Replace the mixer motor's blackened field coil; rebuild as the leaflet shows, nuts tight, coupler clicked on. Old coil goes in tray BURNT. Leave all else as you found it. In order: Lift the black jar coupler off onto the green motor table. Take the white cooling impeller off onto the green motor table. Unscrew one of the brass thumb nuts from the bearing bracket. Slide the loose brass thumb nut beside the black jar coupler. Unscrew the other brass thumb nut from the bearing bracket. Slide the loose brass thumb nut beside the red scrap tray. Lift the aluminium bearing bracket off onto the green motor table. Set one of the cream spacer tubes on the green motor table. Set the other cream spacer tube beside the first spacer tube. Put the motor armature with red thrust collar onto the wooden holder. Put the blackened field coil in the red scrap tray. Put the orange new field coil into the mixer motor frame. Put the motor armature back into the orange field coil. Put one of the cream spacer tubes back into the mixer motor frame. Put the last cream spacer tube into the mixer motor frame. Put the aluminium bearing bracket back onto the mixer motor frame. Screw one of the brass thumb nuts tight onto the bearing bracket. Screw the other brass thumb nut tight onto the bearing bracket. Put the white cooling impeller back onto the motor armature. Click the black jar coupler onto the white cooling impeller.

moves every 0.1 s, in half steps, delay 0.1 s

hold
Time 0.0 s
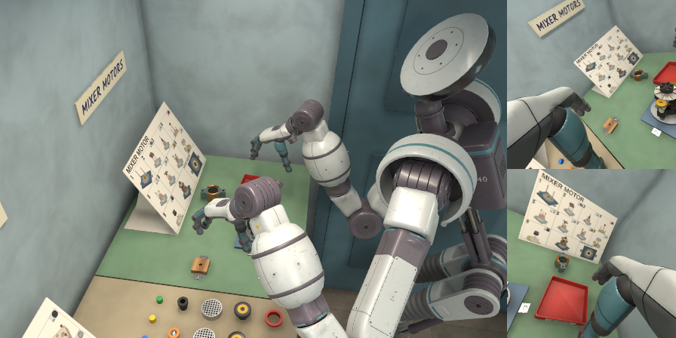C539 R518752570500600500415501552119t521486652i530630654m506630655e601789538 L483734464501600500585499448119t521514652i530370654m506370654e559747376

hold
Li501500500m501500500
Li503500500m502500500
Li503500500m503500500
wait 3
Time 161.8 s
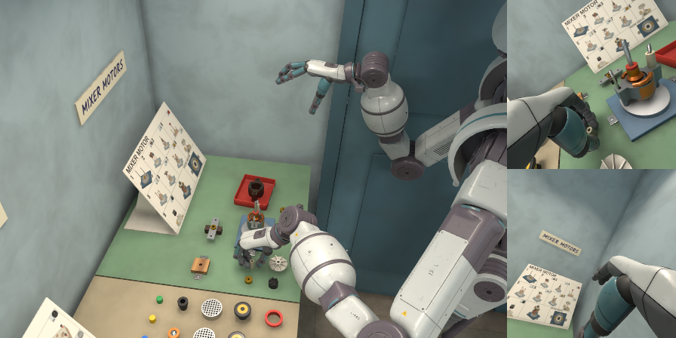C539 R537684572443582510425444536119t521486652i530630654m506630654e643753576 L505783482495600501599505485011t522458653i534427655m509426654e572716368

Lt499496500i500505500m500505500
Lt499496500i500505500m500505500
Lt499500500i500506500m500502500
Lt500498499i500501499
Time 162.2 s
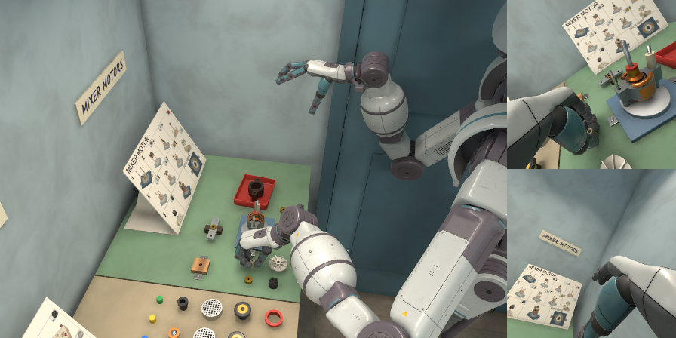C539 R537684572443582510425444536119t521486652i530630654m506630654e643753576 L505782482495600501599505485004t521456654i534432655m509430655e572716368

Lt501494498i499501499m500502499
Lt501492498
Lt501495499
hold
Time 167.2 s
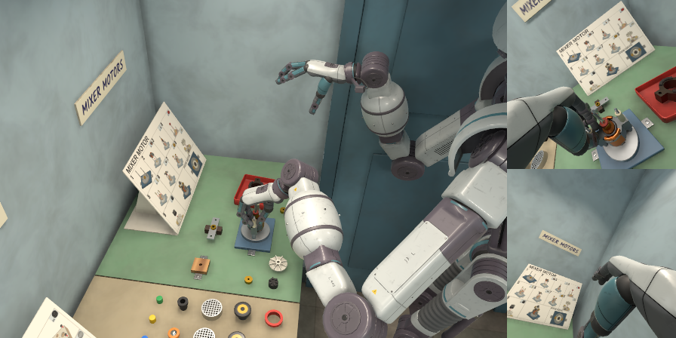C539 R537684572443582510425444536119t521486652i530630654m506630654e643752576 L506763508495600498599505485006t521456653i534430655m509429654e560726393

Lt500501500
Lt500505500i500495500m500495500
L500496500t500508500i500491500m500492500
L500480500t500510500i500489500m500490500
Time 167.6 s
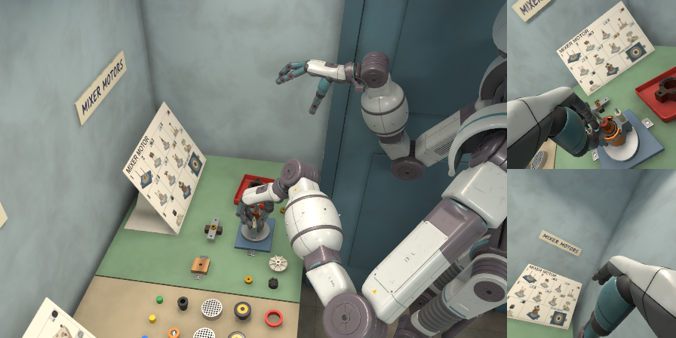C539 R537684572443582510425444536119t521486652i530630654m506630654e643752576 L506763508495600498599505485015t521460653i534425654m509424654e560726393

L500462500t500511500i500489500m500489500
L500444500t500511500i500489500m500489500
L496438501t500511500i500489500m500489500
L470450510t500511500i500489500m500489500
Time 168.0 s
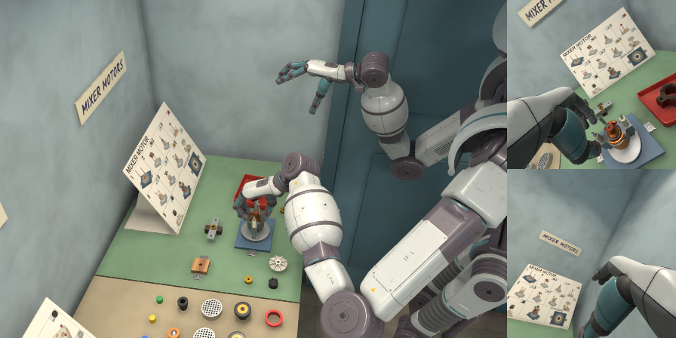C539 R537684572443582510426444536119t521486652i530630654m506630654e643752576 L505753508494600498599505485043t521473653i534411654m509410654e558723394

L442472519501500498500t500511500i500489500m500489500
L422500525501500496500t500512500i500489500m500489500e473494536
L411520526501502496500i500491500m500492500e477496537
L413540527503502497500i500495500e482504539
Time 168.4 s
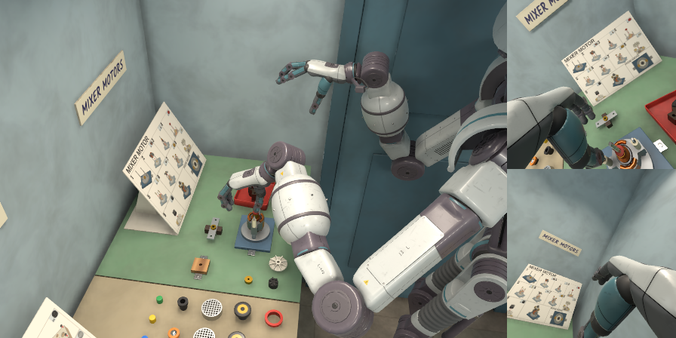C539 R537684572443582510425444536119t521486652i530630654m506630654e643753576 L491751513497600498599503485070t521487653i534397654m509397654e552722401

L417550526502500499500e488510540
L425562522502500499500
L431568522502500499500
L446576515502500499500
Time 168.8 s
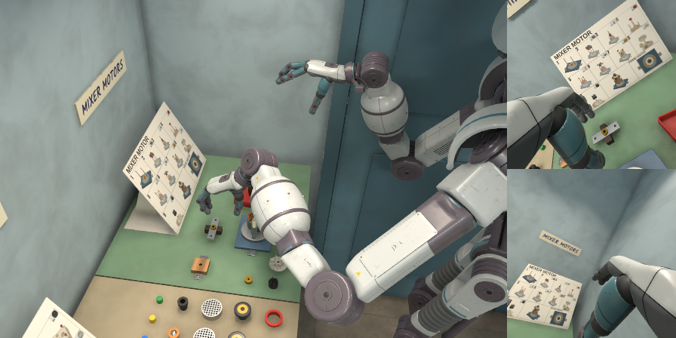C539 R537684572443581510426443536119t521486652i530630654m506630654e643753576 L476763518500600499599500485073t521489653i534395654m509395654e550724409

L461578512
L477564506502500501500
L491548504
L498526499
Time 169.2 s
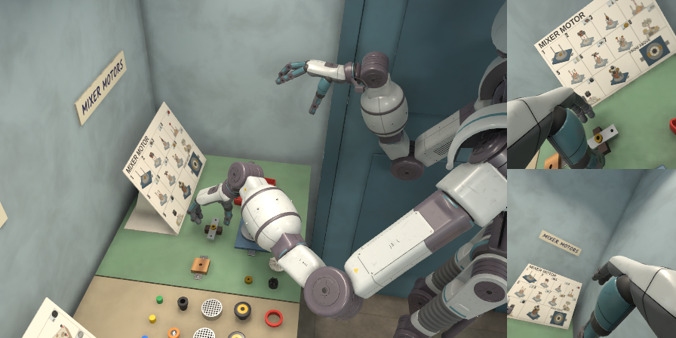C539 R537684572443582510425444536119t521486652i530630654m506630654e643753576 L470775520501600500599499485073t521489653i534395654m509395654e552728413

hold
hold
hold
hold
Lt500503500i498496501m499506498
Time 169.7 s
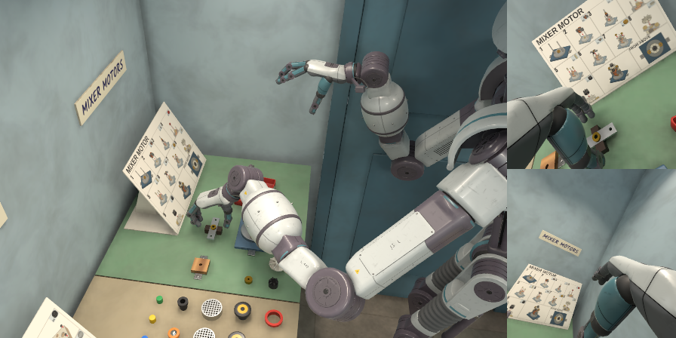C539 R537684572443582510425444536119t521486652i530630654m506630654e643753576 L470777519500600500599500485073t521489653i534395654m509395654e552728413

Lt500510501i495488501m498522488
Lt500519500i491481500m498545464
Lt500521498i492482498m500541447
Li493489497m501524454
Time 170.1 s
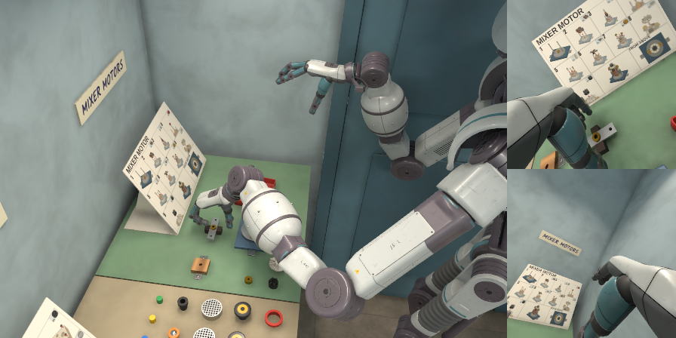C539 R537684572443582510425444536119t521486652i530630654m506630654e643753576 L470777519500600500599500485079t521507654i526375655m507440618e552728413

hold
Li498497499
hold
Lm500500499
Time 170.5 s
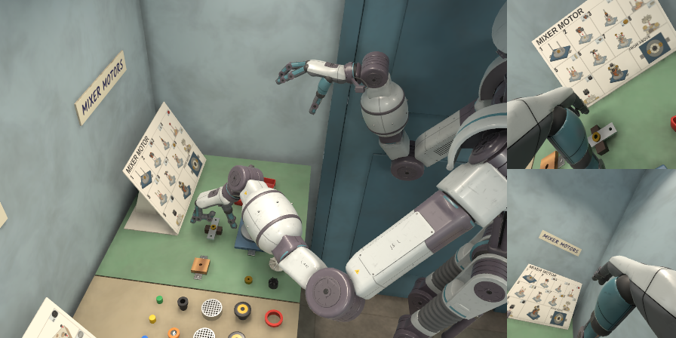C539 R537684572443582510425444536119t521486652i530630654m506630654e643753576 L470777519500600500599500485084t521513652i522372653m508446594e552728413

L502508501t500492501i499506501
L502520501t500488502i499510502
L504532499500498500500t501486501i500511501e504504499
L502532499t500488500i500510500
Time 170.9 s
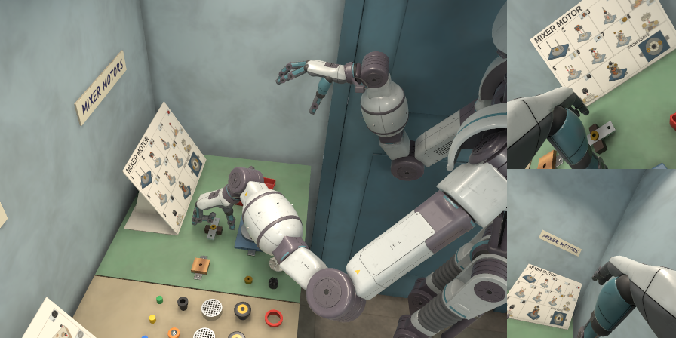C539 R537684572443582510425444536119t521486652i530630654m506630654e643753576 L470780519500600500599500485068t521502653i521381655m508446593e553729413

L501522498t500489500i500510500
L500510500t500490500i500510500
Lt500494500i500505500
Lt500496500i500505500
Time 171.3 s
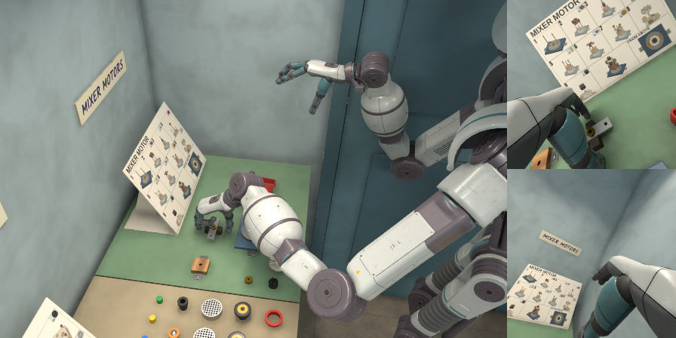C539 R537684572443582510425444536119t521486652i530630654m506630654e643753576 L470783519500600500599500485050t522489653i521393655m508446593e553730413

Lt500501500i500501500
Lt500497500i500505500m500500498
Lt500501500i500501500m501500500
Lt499500500m500500501
Lt500501500i500501500m500500501
L500502500t500496500i500504500
Lt500493500i500508500
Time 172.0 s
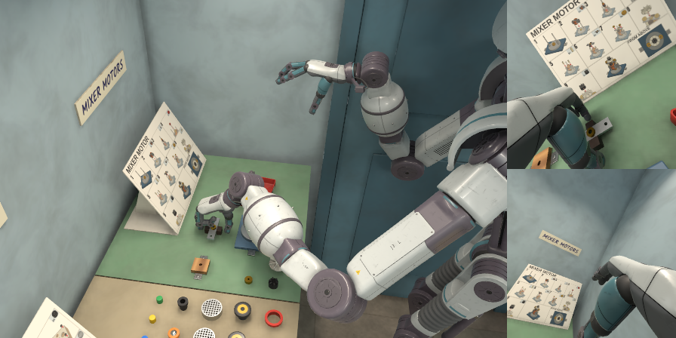C539 R537684572443582510425444536119t521486652i530630654m506630654e643753576 L470783519500600500599500485046t521488653i521397655m508446593e553730413

L498502499t500490500i500510500
Lt500489500i501511500
Lt500491500i500505500
Lt500499500
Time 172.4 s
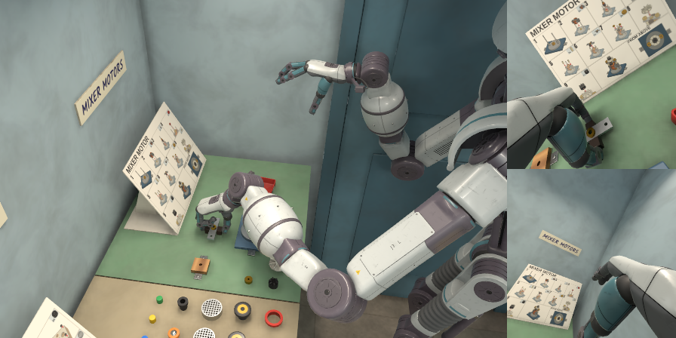C539 R537684572443582510425444536119t521486652i530630654m506630654e643753576 L470783519500600500599500485034t521480654i521405655m508446593e553730413

Lt501496499i501507499m500500497
Lt501491498i502512498m500501496
Lm500500496
Lt500487498i501513498m500500496
Lm500500496
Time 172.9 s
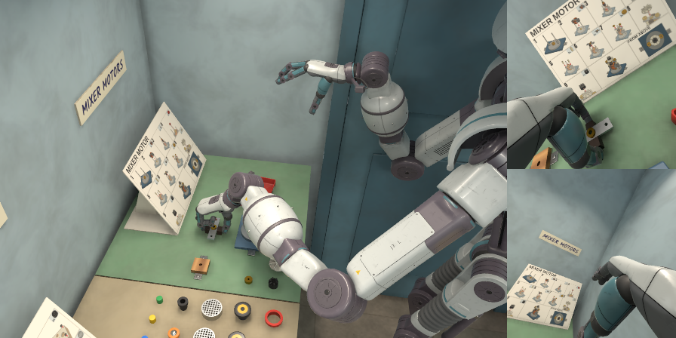C539 R537684572443582510425444536119t521486652i530630654m506630654e643753576 L470784519500600500599500485034t522480653i522407654m509446589e553730413

Lt501487499m500500496
L500498500m500500496
L500492500
L502476501m500500496
